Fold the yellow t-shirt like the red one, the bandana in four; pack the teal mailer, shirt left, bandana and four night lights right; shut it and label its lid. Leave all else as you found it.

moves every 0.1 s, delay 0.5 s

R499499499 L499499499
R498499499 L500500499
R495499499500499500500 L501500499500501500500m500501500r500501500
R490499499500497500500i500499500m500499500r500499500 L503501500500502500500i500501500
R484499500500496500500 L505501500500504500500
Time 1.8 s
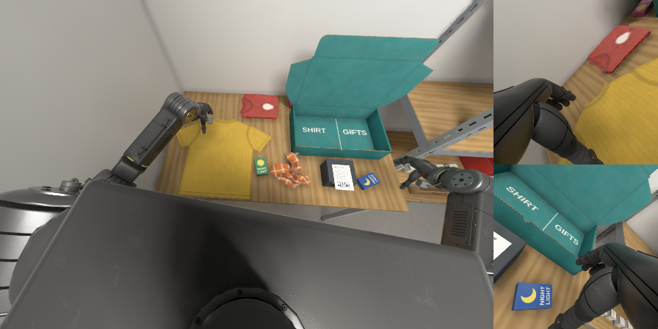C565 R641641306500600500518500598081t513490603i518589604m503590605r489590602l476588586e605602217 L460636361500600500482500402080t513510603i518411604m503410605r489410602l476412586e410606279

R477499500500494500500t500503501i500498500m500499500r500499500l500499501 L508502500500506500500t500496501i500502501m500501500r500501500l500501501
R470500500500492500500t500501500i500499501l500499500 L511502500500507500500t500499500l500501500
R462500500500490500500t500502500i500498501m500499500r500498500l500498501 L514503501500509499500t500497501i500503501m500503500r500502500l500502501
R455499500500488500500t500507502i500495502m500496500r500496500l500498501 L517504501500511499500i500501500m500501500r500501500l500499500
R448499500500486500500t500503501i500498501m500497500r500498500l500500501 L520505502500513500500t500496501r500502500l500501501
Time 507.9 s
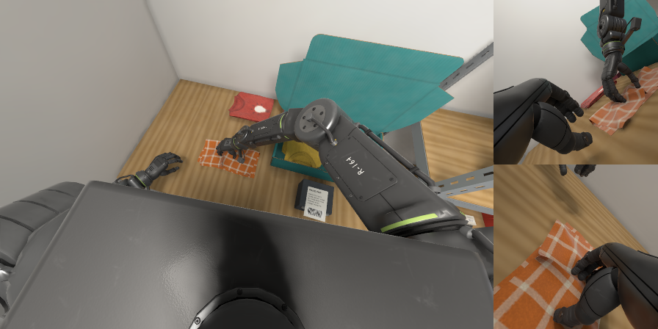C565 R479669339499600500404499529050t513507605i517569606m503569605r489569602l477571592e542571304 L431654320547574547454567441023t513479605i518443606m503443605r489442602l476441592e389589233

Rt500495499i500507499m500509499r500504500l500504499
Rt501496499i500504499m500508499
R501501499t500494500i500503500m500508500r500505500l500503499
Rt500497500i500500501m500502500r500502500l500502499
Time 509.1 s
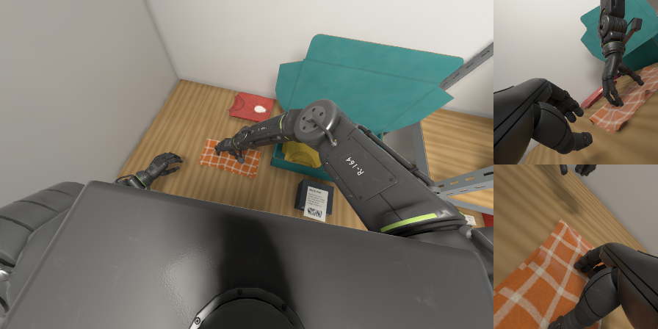C565 R479669339499600500404499529078t513493603i517581606m503585605r489582603l477583588e542571304 L431654320547574547454567441023t513479605i518443606m503443605r489442602l476441592e389589233

Rt500521503i500491502m500495501
Rt500523503i500491502m500494501
R501502498t501516502i500494500m500497500
Rt501508501i500499500l500499500
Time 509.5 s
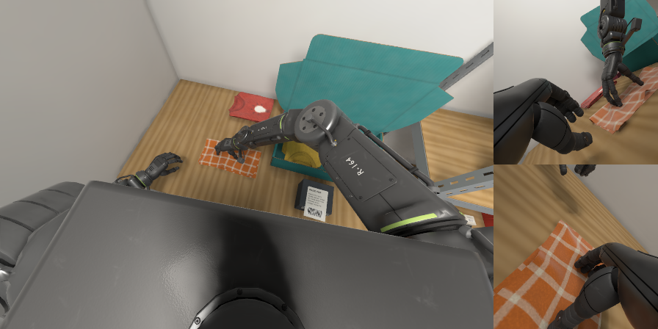C565 R478669339498600500404498529078t513492604i517583605m503584605r489583603l477584588e542571304 L431654321547574547454567441023t513479605i518443606m503443605r489442602l476441592e390589233

Rt501503499i500502499r500499500l500498501
Rt501500499i500503499m500501500r500498500
Rt501497499i500504499m500502500
R501499499500500500500m500501500r500497500l500499500
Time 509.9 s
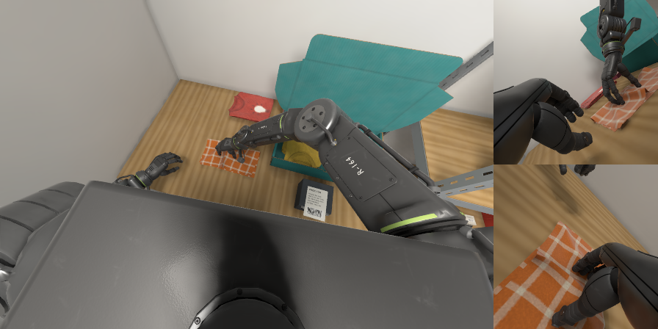C565 R479669339499600500404499529059t512505607i517575607m504579606r489578603l477580590e542571305 L430654321547574547454567441023t513479605i518443606m503443605r489442602l476441592e389589233

R501498499500500501500t501498500
R500496499501500502500t501497500
R500491498t500497499
R501487498501499502500t500494499i500505500m500504500r500509500l500506498
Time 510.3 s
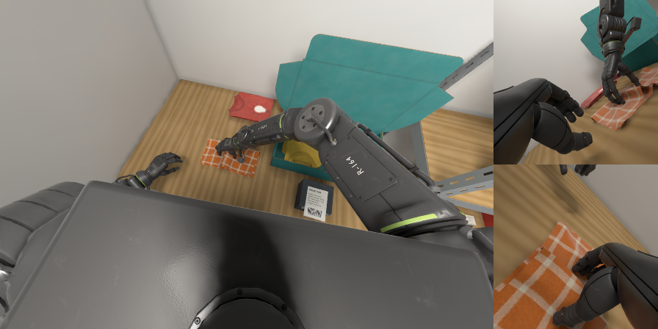C565 R479669339499600500404499529061t512504606i517576606m504579605r489577603l477577591e542570305 L431654321547574547454567441023t513479605i518443606m503443605r489442602l476441592e389589233

R501484498
R501487499l500505498
Rl499503499
hold
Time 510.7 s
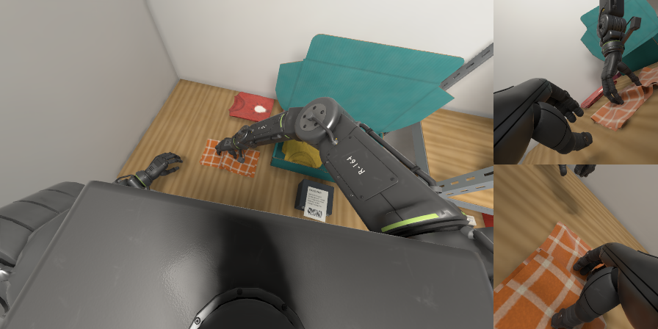C565 R479668339499600500404499529065t512501606i517578606m504580605r489575603l477576591e542570304 L431654320547574547454567441023t513479605i518443606m503443605r489442602l476441592e389589232

hold
R503498498i500499500m500499500r500499500
R505497497t500504501r500497500l500498501
R510494495t500502500m500498500r500499500
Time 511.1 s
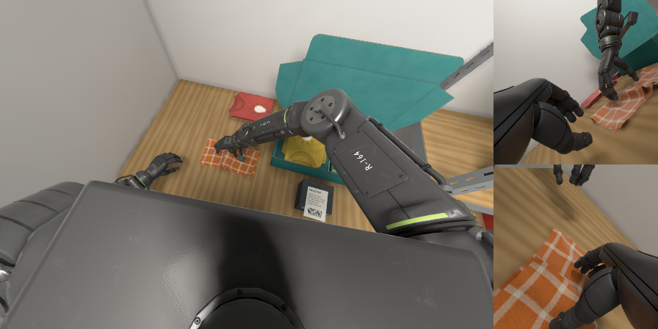C565 R479664339497600501404497528075t512496605i518583606m504583605r489583603l477582589e544567306 L431654320547574547454567441023t513479605i518443606m503443605r489442602l476441592e389589232

R514492493t500502500m500499500r500496500l500496502
R519490492t500509501i500496501m500497500
R523489490t500502500i500497500m500495500r500497500l500497501
R526491489499500499500t500502499i500492499m500495500r500496500l500496501
R528493489i500493499m500495500r500496500l500497501
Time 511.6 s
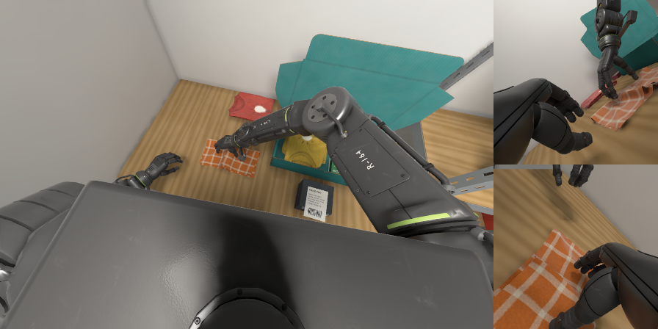C565 R479663339497600501404497528073t512497605i518582606m504583605r489582603l476583589e545566306 L431654320547574547454567441023t513479605i518443606m503443605r489442602l476441592e389589232

R529496488t500502499i500498499m500495500r500496500l500496501
R530498487t500505500i500496500m500495500r500496500l500495501
R531500486t500506500i500496500m500495500r500496500
R531500487t500506500i500495500m500495500r500495500l500496500
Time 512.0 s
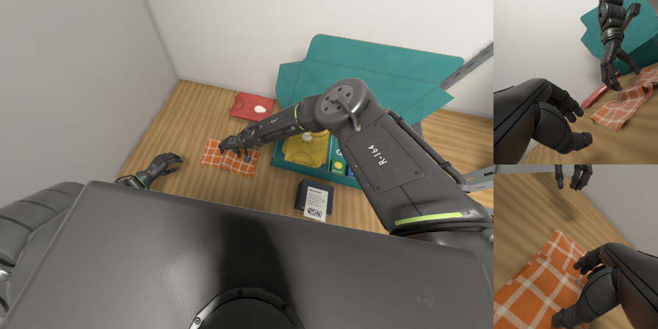C565 R485661336497600501404497528064t512503606i517579606m504579605r489578602l477578590e552562308 L431654320547574547454567441023t513479605i518443606m503443605r489442602l476441592e389589232

R529501488t500505500i500495500m500495500r500495500l500497500
R526501489t500505500i500496500m500495500r500495500l500497500
R521504491t500506500m500499500
R516507493t501512498i500494499m500497499
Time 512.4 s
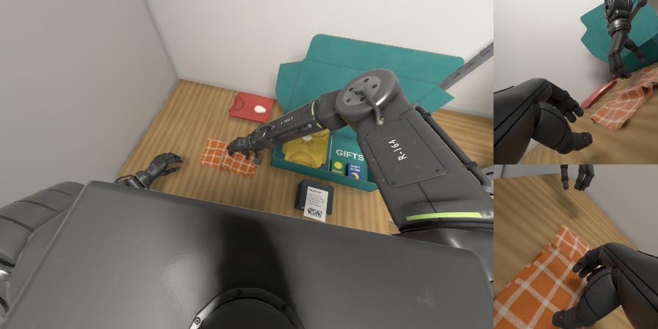C565 R494659333498600501404498528056t512504604i517573605m504573605r489574602l477573592e561559308 L431654320547574547454567441023t513479605i518443606m503443605r489442602l476441592e389589232

R511509496t501500500i500499500m500499500
R507508497t500497500
hold
R502502499
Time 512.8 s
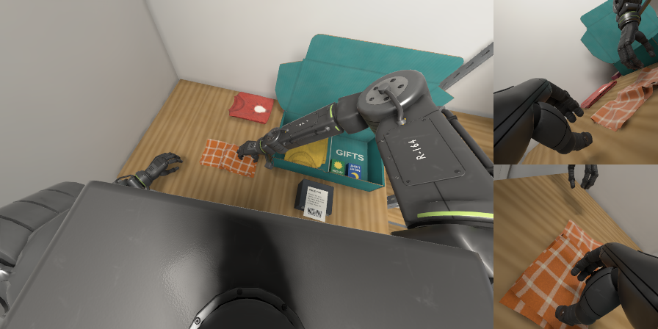C565 R503659329498600501404498528043t512511604i517567605m504567605r489567602l477568592e570558307 L430654320547574547454567441023t513479605i518443606m503443605r489442602l476441592e389589233

hold
hold
hold
R501501499
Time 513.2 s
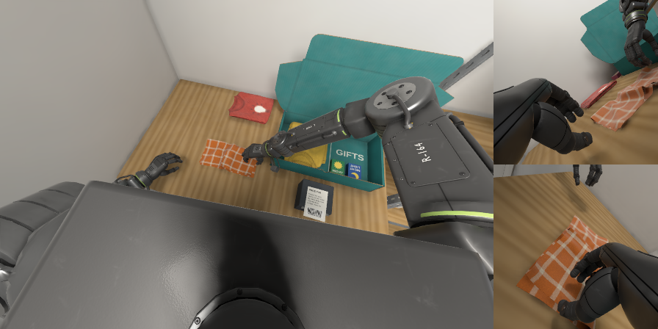C565 R508662327498600500404498528037t513515604i517564605m504565605r489566603l477568592e574561305 L430654320547574547454567441023t513479605i518443606m503443605r489442602l476441592e389589233

R501504499501500501500
R501507499
R501510499501500502500
R501511499
R501511499501500502500
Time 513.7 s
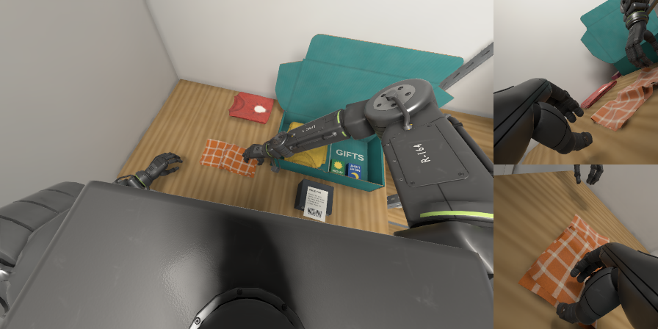C565 R508663327498600500404498528039t513513604i517565605m504565605r489566603l477568592e574561305 L430654320547574547454567441023t513479605i518443606m503443605r489442602l476441592e389589233

R501509499
R501507498
R500504499500500501500
hold
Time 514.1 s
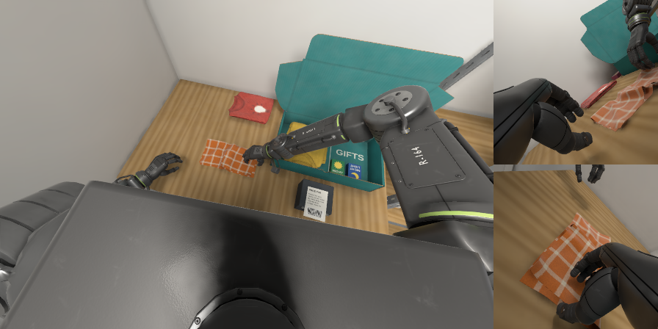C565 R508665327497600501404497528039t513513604i517565605m504565605r489566603l477568592e575564304 L430654320547574547454567441023t513479605i518443606m503443605r489442602l476441592e389589233

hold
hold
R501500499
R501501499501500500500
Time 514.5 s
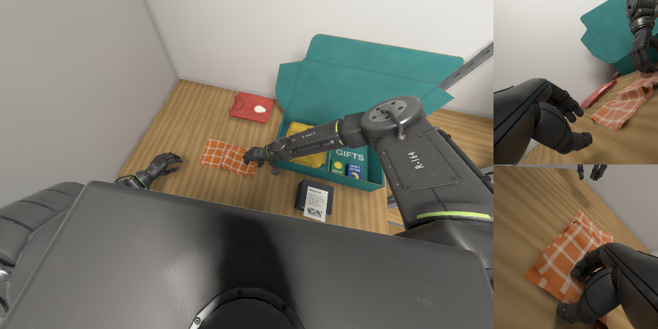C565 R508668327496600501404495528039t513513604i517565605m504565605r489566603l477568592e576568303 L430654320547574547454567441023t513479605i518443606m503443605r489442602l476441592e389589233

R502502499
R502502499
R501502499
Rt499500501
hold
R501502499
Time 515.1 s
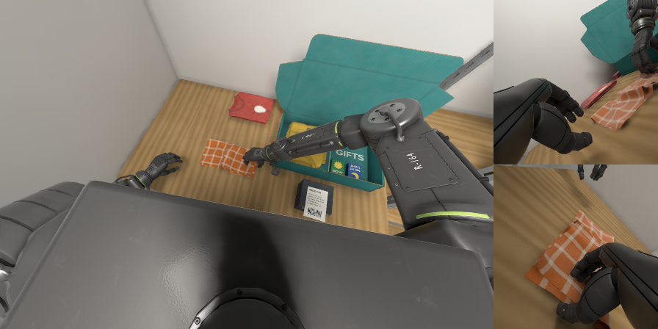C565 R508669327495600501404495528039t513513604i517565605m504565605r489566603l477568592e576569302 L430654320547574547454567441023t513479605i518443606m503443605r489442602l476441592e389589233

Rt499501500i500498500m500498500r500498500l500498500
R500502499t500504500r500493500l500493500
Rt500510498i500495499m500497499
R499501500501500502500t501517497i500492499m500496499
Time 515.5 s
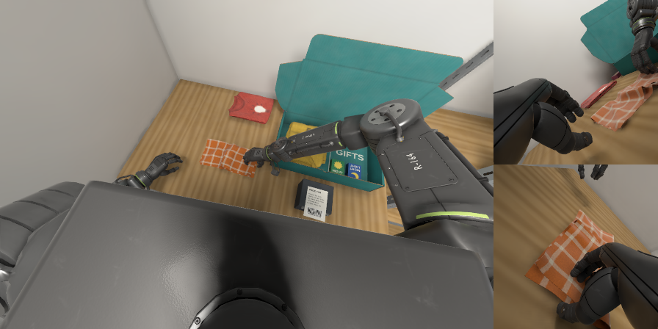C565 R508669328495600502404495528039t513514604i517565605m504565605r489566603l477568592e576570303 L430654321547574547454567441023t513479605i518443606m503443605r489442602l476441592e389589233

R498501500t501518496i500492499m500496499r500498500l500498500
R498500500t501518495i500490498m500494499r500497500l500497500
R498500499500500502500t501513496i500491498m500494499r500496500l500495500
R498500499500500502500t500507499i500494499m500495500r500495500l500495500
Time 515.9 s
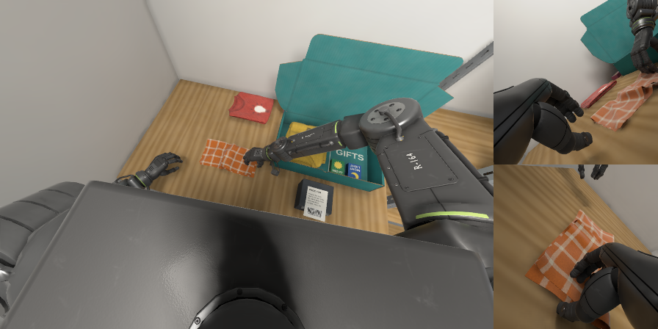C565 R508669328496600502404495528036t513514604i517563605m504563605r489562603l477563592e576569303 L430654321547574547454567441023t513479605i518443606m503443605r489442602l476441592e389589233

R498501499501500502500t501502500m500497500r500495500l500496500
R498502500501500502500t500499501i500497500m500498500r500495500l500496500
R498502500501500502500t500497502m500498501r500496500l500496500
R498502500t500496502i500501501
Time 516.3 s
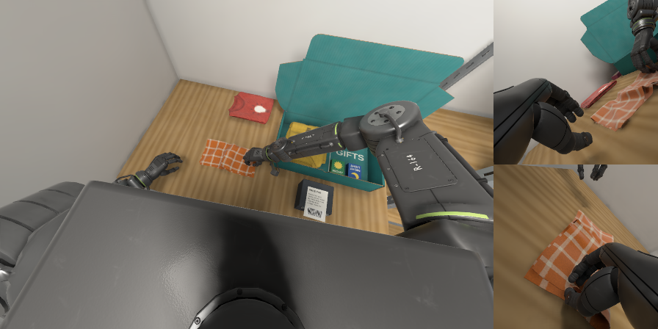C565 R507669328494600502404494528008t514534600i517553604m504558604r489557603l477559592e576570302 L430654320547574547454567441023t513479605i518443606m503443605r489442602l476441592e389589232

R499502500501500502500i500501501r500498500l500498500
R499502500r500498500l500498500
R499502500501500502500t500496502i500501501
Rt499495502i500502501
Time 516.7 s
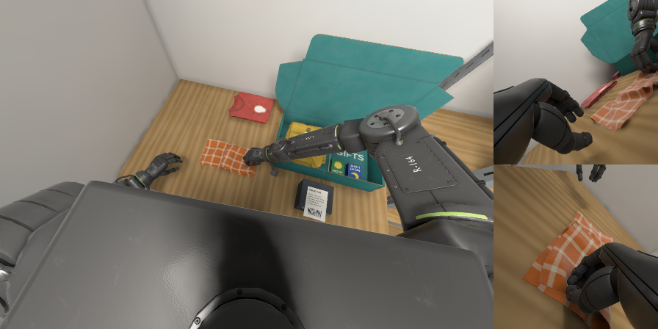C565 R506670328492600503404491528002t513536601i517548603m504553604r489551603l477553592e577572301 L430654320547574547454567441023t513479605i518443606m503443605r489442602l476441592e389589233

R500502499500500501500t499495502r500499500l500499500
Rt499495502l500499500
Rt499494502i500502500
hold
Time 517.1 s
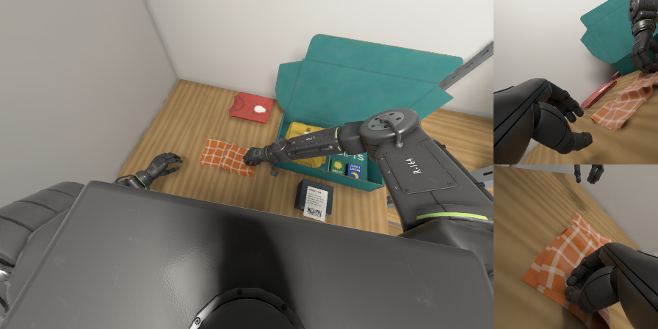C565 R506670329490599504405489528002t514535601i517548604m504551604r489548603l477550592e577574301 L430654321547574547454567441023t513479605i518443606m503443605r489442602l476441592e389589233

Rt499494502
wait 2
R500499499499500499500t499493502
R500498499499500497500
R500496499499500497500t499493502i500501501m500501501r500502500l500502500
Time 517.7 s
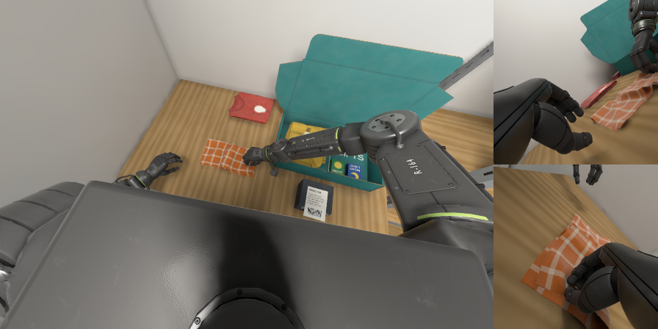C565 R505669329489599504405488528005t514534602i517551605m504552605r489547603l477549592e578574300 L430654321547574547454567441023t513479605i518443606m503443605r489442602l476441592e389589233

R501494499499500497500t499493502i500503501m500503501r500506500l500506500
R501493498t500491501i500508500m500507500r500508499l499510500
R501493499t500497500i500503500m500502500r500506500l500506500
R502494499t500494500i500506500m500506500r500509500l500508500
Rt500498500i500501500m500502500r500504500l500503500
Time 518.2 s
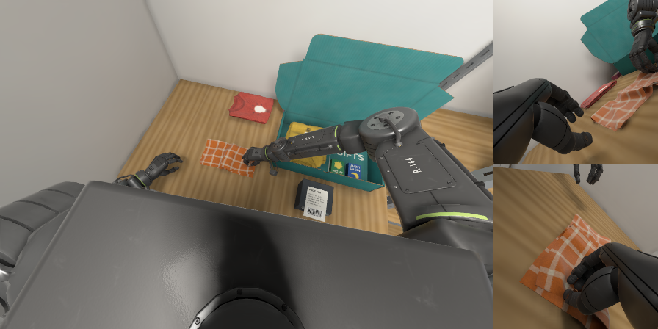C565 R505669328491600503404490528009t513530603i517551605m504552605r489547603l477549592e577573301 L430654321547574547454567441023t513479605i518443606m503443605r489442602l476441592e389589233

R501497499501500501500t500494500i500506500m500506500r500507500l500507500
hold
hold
R501499499500500501500t500498500i500501500
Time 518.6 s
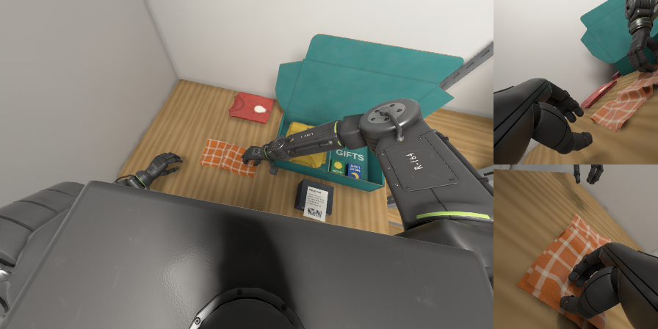C565 R505667328493600502404493528022t512522604i517557605m504557605r489555602l477558592e576570303 L430654320547574547454567441023t513479605i518443606m503443605r489442602l476441592e389589233

hold
hold
hold
R500501499
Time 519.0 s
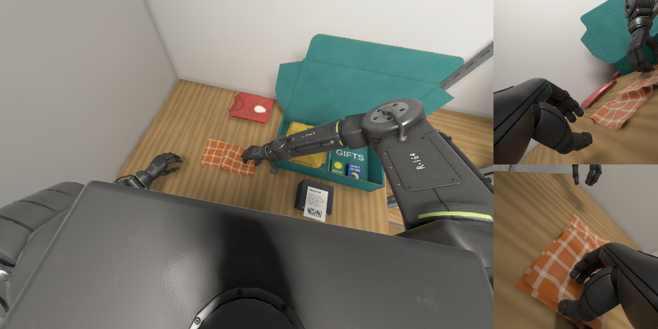C565 R506666328492600503404492528033t512517604i518563605m504563605r489563602l477565592e577569302 L430654320547574547454567441023t513479605i518443606m503443605r489442602l476441592e389589233

R499503499500500499500
R499505499
R500505499
R501504499
hold
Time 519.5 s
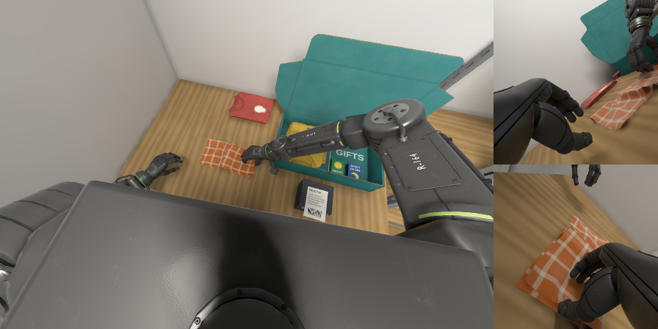C565 R506666328491600502404491528035t512516604i518563605m504563605r489563602l477565592e577569302 L430654320547574547454567441023t513479605i518443606m503443605r489442602l476441592e389589233

hold
hold
hold
R500500499
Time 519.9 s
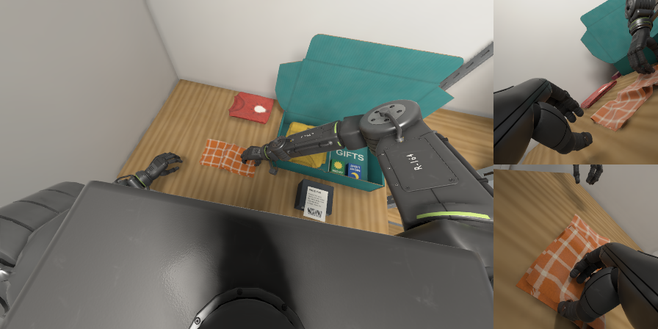C565 R505668328492600502404492528035t512516604i518563605m504563605r489563602l477565592e576570302 L430654320547574547454567441023t513479605i518443606m503443605r489442602l476441592e389589233

R500501499
R500502499
R500503499
R500503499
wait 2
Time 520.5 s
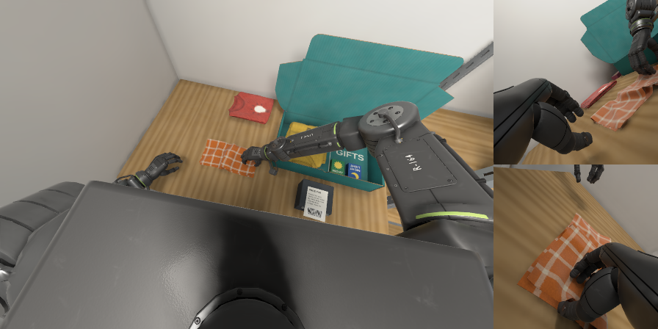C565 R505668328492600502404492528035t512516604i518563605m504563605r489563602l477565592e576571302 L430654320547574547454567441023t513479605i518443606m503443605r489442602l476441592e389589233

Rt501501500
R501502499
hold
Rt501501501
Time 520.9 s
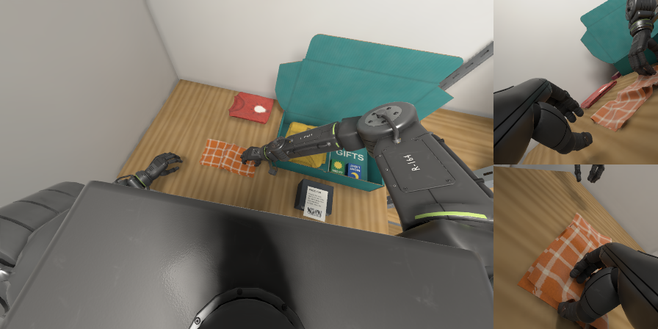C565 R505669329493600502404492528036t512515604i518563605m504563605r489563602l477565592e575571302 L430654321547574547454567441023t513479605i518443606m503443605r489442602l476441592e389589233

Rt502501501
hold
Rt502501500
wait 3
Rt502502500
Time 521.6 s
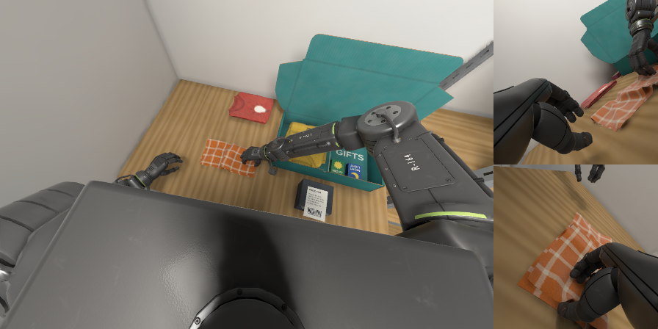C565 R505669329493600502404493528036t512515605i518563605m504563605r489563602l477565592e575571303 L430654321547574547454567441023t513479605i518443606m503443605r489442602l476441592e389589233

hold
R501499499500500500500
R501499498
R501498497499500499500t502500500i500501500m500502500r500502500l500501500
R502499495t501499500
R502500494499500498500t500498500m500501500r500501500
R501502495t499498500
R501503497t498499500
R500503498
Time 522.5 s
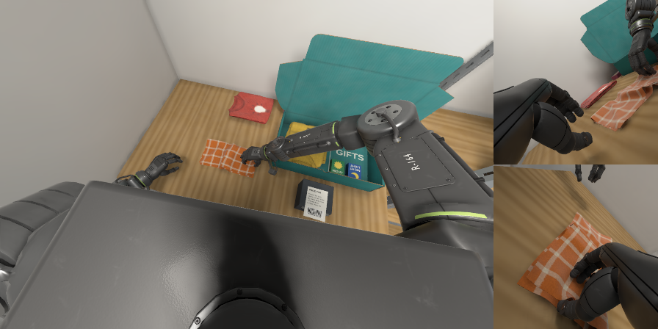C565 R505669328493600502404493528034t514516605i518563605m504563605r489563602l477566592e575570302 L430654320547574547454567441023t513479605i518443606m503443605r489442602l476441592e389589233

Rt499499500
hold
hold
hold
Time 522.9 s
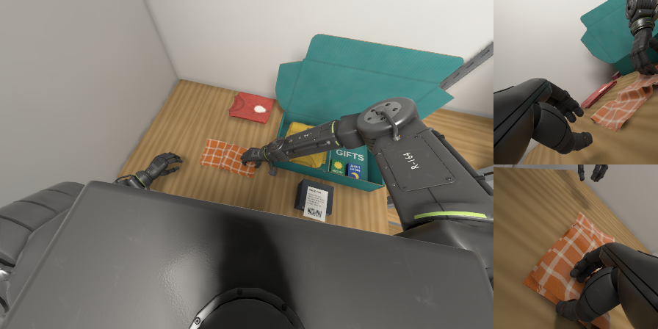C565 R506669327495600501404495528037t514515605i518564605m504565606r489565602l477566592e574569303 L430654320547574547454567441023t513479605i518443606m503443605r489442602l476441592e389589233

R501502500
R502502500501499501500
hold
hold
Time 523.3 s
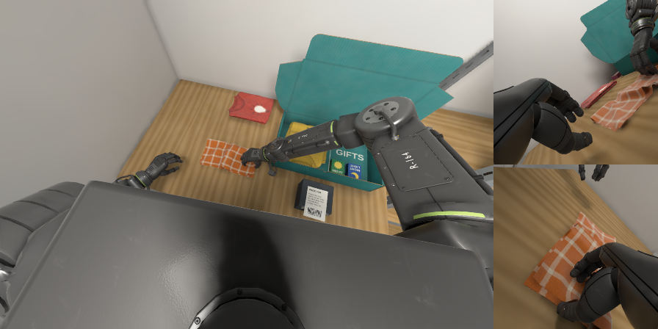C565 R505669327496600501404496528038t513514604i518564605m504565606r489565602l477566592e574569304 L430654321547574547454567441023t513479605i518443606m503443605r489442602l476441592e389589233

Rt498498501
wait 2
Rt498500500i500499500m500499500r500497500l500499500
R500502500m500498500r500498500
R499502500t499502500i500497500m500497500r500497500
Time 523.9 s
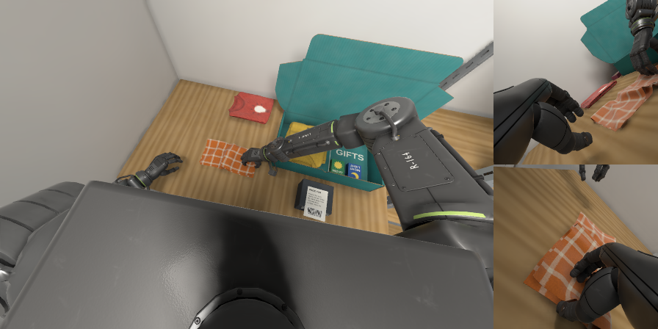C565 R506669327496600501404495527037t514515604i518564605m504565606r489565602l477566592e574569304 L430654321547574547454567441023t513479605i518443606m503443605r489442602l476441592e389589233

R498502500501500501500t499505499m500499499r500495500l500494500
R498502500t500511498i500495499m500498499
R498502500t500520496i500492498m500496499r500496500l500495499
R498501500501500502500t500517496
R498500500t501517495i500492498m500494499r500497500l500497500
R498500499t501512496i500492499m500494499r500496500l500496500
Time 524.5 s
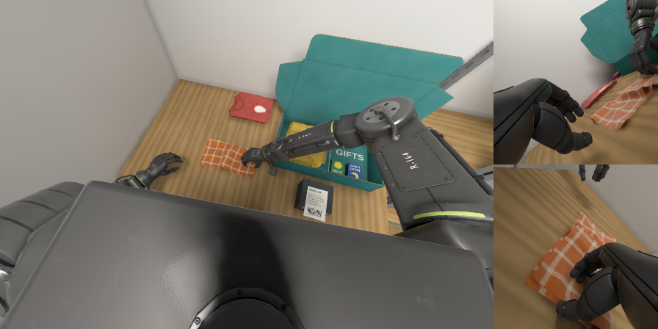C565 R505669327496600501404495527036t514515605i518563605m504563606r489563602l477566592e574569304 L430654321547574547454567441023t513479605i518443606m503443605r489442602l476441592e389589233

R499501499t501506499i500495500
R499502499t500499501i500498500m500498500r500496500l500496500
Rt500497502i500499500m500499501r500496500l500496500
Rt499495502i500500501
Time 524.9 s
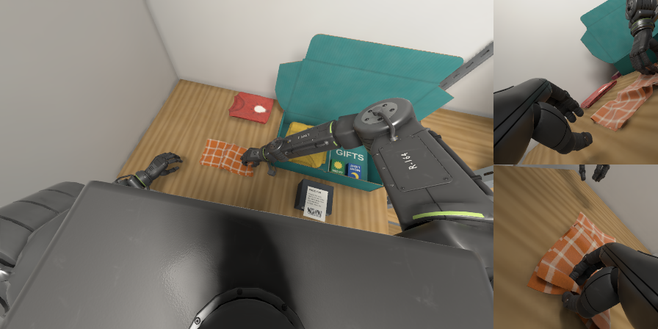C565 R505669327495600502404495527015t513530602i518555604m504559604r489557602l477559591e573570303 L430654321547574547454567441023t513479605i518443606m503443605r489442602l476441592e389589233

Rt499495502i500501501r500498500l500498500
Rt500495502i500502501r500498500
Rt500496502l500499500
Rt500495502i500503501l500499500
